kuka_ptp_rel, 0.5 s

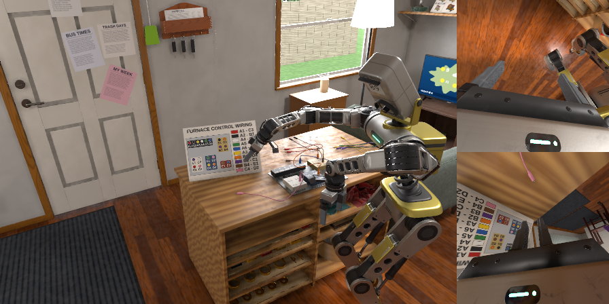R joints 82 35 -78 82 51 -82 -114, 625 -223 218, 53 -19 -83, 34 94 0, 20. L joints -49 137 40 130 -79 58 -154, 331 191 170, 0 0 -100, -72 -70 0, 110. Torso joints 359. Base. Camera 703 1233 990, 1 -89 -45, -100 1 -5

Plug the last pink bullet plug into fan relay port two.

R: PTP_REL {A1 -8.52, A2 0.19, A3 -4.81, A4 -1.80, A5 -20.54, A6 22.16, A7 3.02}
R: GRIP(69.9)
